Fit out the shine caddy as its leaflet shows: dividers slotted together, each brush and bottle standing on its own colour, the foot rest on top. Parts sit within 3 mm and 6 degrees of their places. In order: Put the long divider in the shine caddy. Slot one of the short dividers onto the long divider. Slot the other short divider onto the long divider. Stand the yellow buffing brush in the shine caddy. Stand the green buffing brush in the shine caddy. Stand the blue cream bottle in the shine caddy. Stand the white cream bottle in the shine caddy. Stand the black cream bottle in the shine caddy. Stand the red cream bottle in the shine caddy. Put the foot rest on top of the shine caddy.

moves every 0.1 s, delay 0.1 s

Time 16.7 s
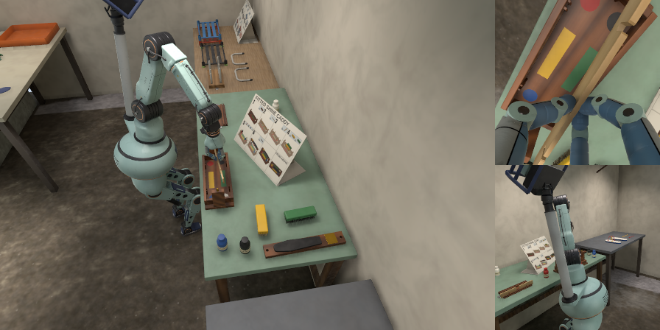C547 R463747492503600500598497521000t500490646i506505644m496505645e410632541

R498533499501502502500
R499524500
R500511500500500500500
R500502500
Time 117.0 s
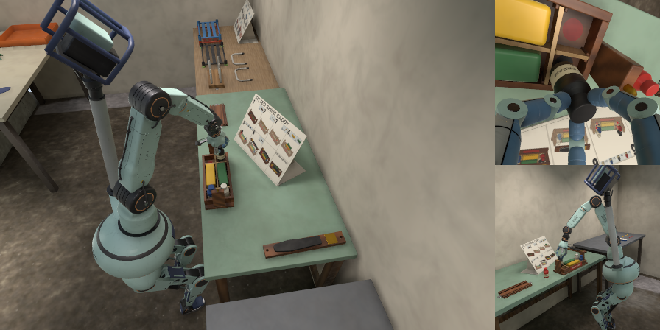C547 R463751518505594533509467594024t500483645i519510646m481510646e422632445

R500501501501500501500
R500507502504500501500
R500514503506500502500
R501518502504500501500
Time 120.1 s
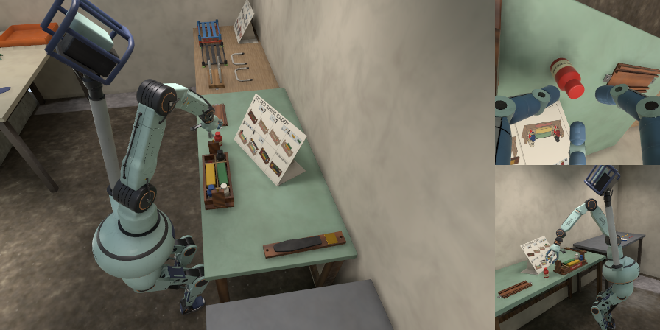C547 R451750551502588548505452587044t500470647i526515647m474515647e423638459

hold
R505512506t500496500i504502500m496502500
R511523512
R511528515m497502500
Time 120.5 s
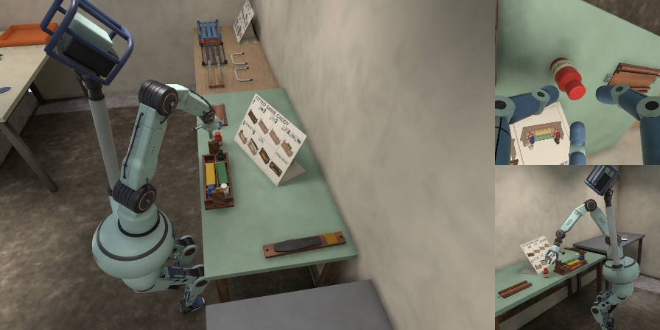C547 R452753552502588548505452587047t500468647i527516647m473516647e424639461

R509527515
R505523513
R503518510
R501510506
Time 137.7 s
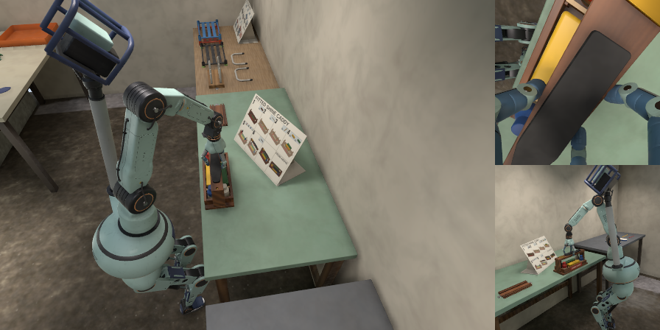C547 R463750491502600497599499516063t500455647i531520645m469520646e420630441

Ri498492499m499493499
hold
hold
R500499500
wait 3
Rt500511498i497494499m501496499
R500502500t500505499i499496500m500497500
R499504500499501500500t500499500i501500500m499500500
R499504500t500498500i502501500m498501500
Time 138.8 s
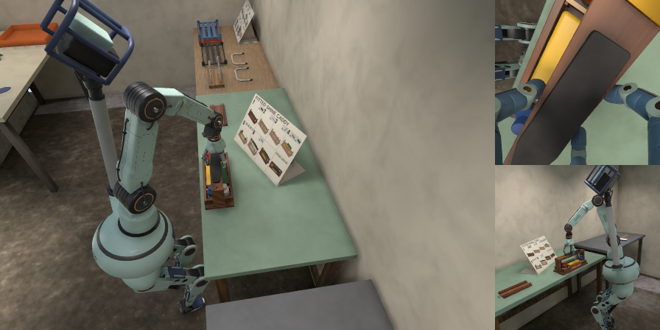C547 R463750491502600497599499516063t500454647i531521645m469520646e420630441

R499501500500500500500t500496500i504502500m496502500
R500486499t500492500i512505500m488505500
R500470500501500499500t500494500i514505501m486506501
R502457502504500497500t500499500i511503501m490504501
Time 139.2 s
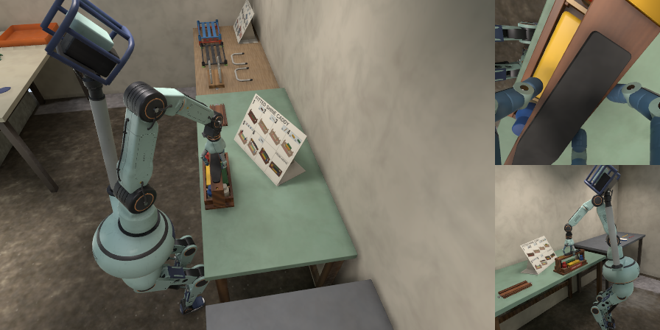C547 R463748491502600497599499516073t500450647i535523645m465523646e419629440

R505450505507500495500i504501501m496501501
R507449507509500493500m500499500
R508453508511499492500i499499500
R508457508511499492500
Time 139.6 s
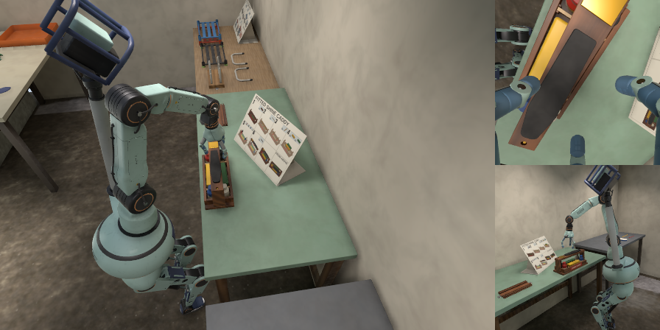C547 R465728493509599506598490515088t500448647i545526647m455526647e410625429

R507465506509500494500
R504479504505500496500
hold
hold
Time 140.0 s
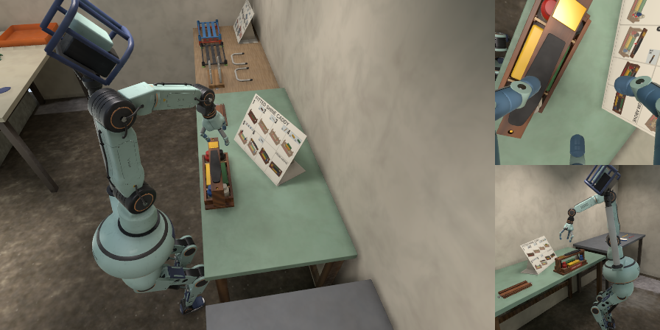C547 R468713496518597519597479514086t500449647i544525647m456525647e403623421

hold
hold
hold
hold
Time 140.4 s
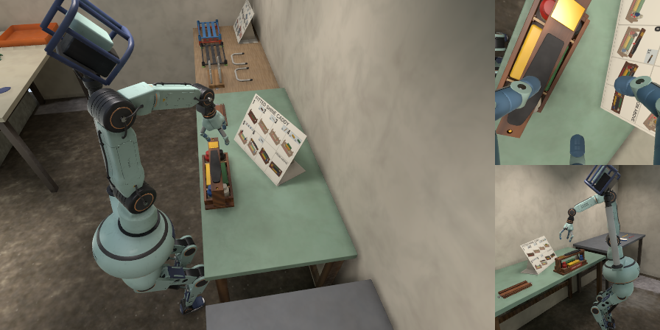C547 R468713496518597519597479514086t500449647i544525647m456525647e403623421

hold
hold
hold
hold
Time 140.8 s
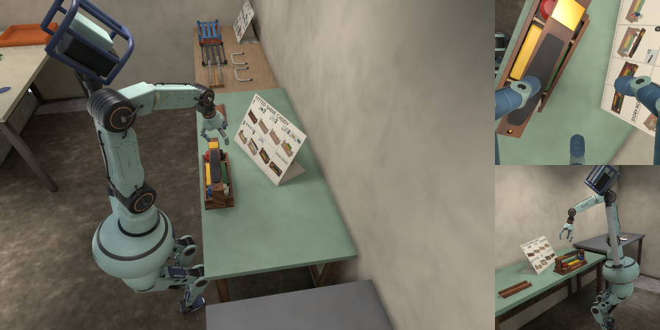C547 R468713496518597519597479514086t500449647i544525647m456525647e403623421

done
